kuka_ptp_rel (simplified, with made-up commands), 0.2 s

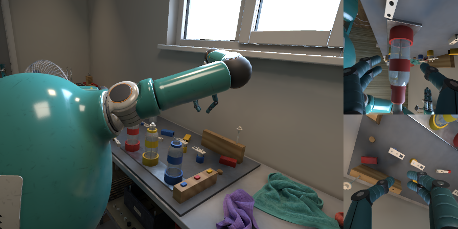R joints 140 103 -122 93 -67 93 115, 397 -483 258, 0 5 -100, 22 97 5, 24, tips 0 -21 146, 12 20 147, -12 20 146. L joints 84 30 -66 72 -47 71 12, 424 -109 128, -48 -69 -54, 82 -57 -1, 76, tips 0 47 145, 12 -46 147, -12 -45 147. Torso joints 473. Base. Camera -514 -393 510, 95 6 -31, 9 -99 8

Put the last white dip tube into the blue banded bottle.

R: PTP_REL {A1 -3.08, A2 1.04, A3 0.32, A4 -8.26, A5 -1.15, A6 0.02, A7 -0.10}
R: GRIP(24.2)
L: GRIP(76.1)
